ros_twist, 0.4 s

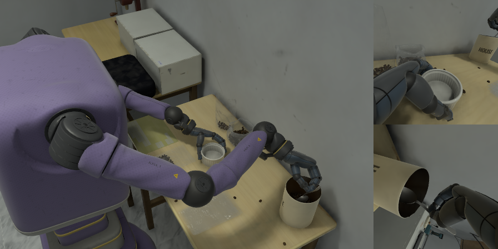R 626 -486 180, -26 -82 -51, 96 -28 -3, 0, tips 18 37 103, 26 43 104, 7 43 104. L 526 -106 29, -8 -73 -68, -99 12 0, 82, tips 17 9 104, 26 -89 107, 7 -89 107. Camera 36 -916 1020, 32 67 -67, 89 -46 -3

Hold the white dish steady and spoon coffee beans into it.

right_twist: {linear: {x: 0.006, y: 0.017, z: -0.082}, angular: {x: -0.17, y: 0.01, z: 0.15}}
right_gripper: {position: 0.000}
right_thumb: {thumb_x: 0.000, thumb_y: 0.000, thumb_z: 0.000}
right_index: {index_x: 0.000, index_y: 0.000, index_z: 0.000}
right_middle: {middle_x: 0.000, middle_y: 0.000, middle_z: 0.000}
left_twist: {linear: {x: 0.000, y: 0.000, z: 0.000}, angular: {x: 0.00, y: 0.00, z: 0.00}}
left_gripper: {position: 0.066}
left_thumb: {thumb_x: 0.000, thumb_y: 0.000, thumb_z: 0.000}
left_index: {index_x: 0.000, index_y: 0.000, index_z: 0.000}
left_middle: {middle_x: 0.000, middle_y: 0.000, middle_z: 0.000}
